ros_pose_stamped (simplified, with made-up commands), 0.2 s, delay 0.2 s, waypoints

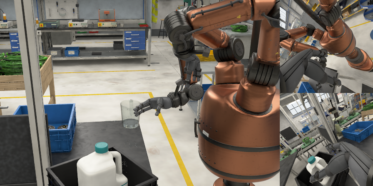R 465 145 432, 63 73 -27, 73 -67 -9, 81, tips 13 -10 103, 18 89 104, 4 90 105, -11 91 102. L 335 294 594, -2 -1 -100, 56 83 -2, 74, tips 13 4 104, 20 -83 105, 5 -83 105, -8 -34 55. Camera 614 1250 897, -11 -94 -33, -99 11 0
right_pose: {position: {x: 0.4654, y: 0.1455, z: 0.4322}, orientation: {x: -0.740, y: -0.295, z: -0.537, w: 0.278}}
right_gripper: {position: 0.0806}
right_thumb: {thumb_x: 0.0127, thumb_y: -0.0104, thumb_z: 0.1031}
right_index: {index_x: 0.0178, index_y: 0.0890, index_z: 0.1041}
right_middle: {middle_x: 0.0036, middle_y: 0.0898, middle_z: 0.1054}
right_ring: {ring_x: -0.0107, ring_y: 0.0906, ring_z: 0.1023}
left_pose: {position: {x: 0.3354, y: 0.2936, z: 0.5942}, orientation: {x: -0.296, y: -0.955, z: 0.005, w: 0.008}}
left_gripper: {position: 0.0744}
left_thumb: {thumb_x: 0.0125, thumb_y: 0.0042, thumb_z: 0.1042}
left_index: {index_x: 0.0202, index_y: -0.0830, index_z: 0.1051}
left_middle: {middle_x: 0.0053, middle_y: -0.0826, middle_z: 0.1052}
left_ring: {ring_x: -0.0081, ring_y: -0.0339, ring_z: 0.0551}

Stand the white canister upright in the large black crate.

finished: true
